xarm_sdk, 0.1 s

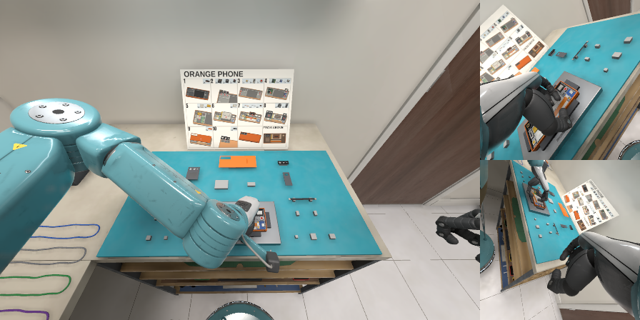R 257 -400 140, 0 0 -100, 76 65 0, 13, tips 17 27 106, 17 67 108, 6 44 74. L 341 -25 34, -6 -8 -100, -95 30 3, 11, tips 18 -29 107, 18 -65 108, 7 -43 74. Base. Head 0 46. Camera 167 0 467, 70 0 -72, 0 -100 0
right.set_servo_cartesian([257.3, -399.8, 140.3, -179.9, -0.1, 130.6])
right.set_gripper_position(117)
right.move_thumb(17.2, 26.9, 106.5)
right.move_index(17.2, 66.7, 107.8)
right.move_middle(6.2, 43.6, 74.1)
left.set_servo_cartesian([341.4, -25.5, 33.9, 178.3, -5.2, -107.5])
left.set_gripper_position(95)
left.move_thumb(17.7, -28.6, 106.8)
left.move_index(17.8, -65.5, 108.2)
left.move_middle(6.6, -43.3, 73.8)
base.move(0.0, 0.0, 0.0)
head.move(0.0, 45.8)

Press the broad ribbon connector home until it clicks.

right.set_servo_cartesian([257.2, -400.0, 140.1, -179.9, -0.1, 130.6])
right.set_gripper_position(115)
right.move_thumb(17.2, 26.7, 106.5)
right.move_index(17.0, 66.8, 107.8)
right.move_middle(6.0, 43.7, 73.4)
left.set_servo_cartesian([341.4, -25.6, 29.6, 178.2, -5.3, -107.4])
left.set_gripper_position(97)
left.move_thumb(17.8, -28.4, 106.8)
left.move_middle(6.6, -43.3, 73.9)
